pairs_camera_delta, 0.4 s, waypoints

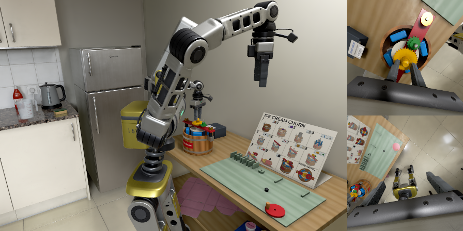R 286 -118 806, 2 95 30, -18 30 -94, 110. L 156 12 1571, 3 95 30, -65 25 -72, 30. Base. Camera 712, -2 -95 -30

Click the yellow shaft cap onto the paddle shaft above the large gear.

R: position x=+0 y=+0 z=+0 | L: position x=+0 y=-10 z=-3 rotation rx=+0.0 ry=+0.3 rz=+0.6 | base forward=+0 left=+0 turn_left=+0.0
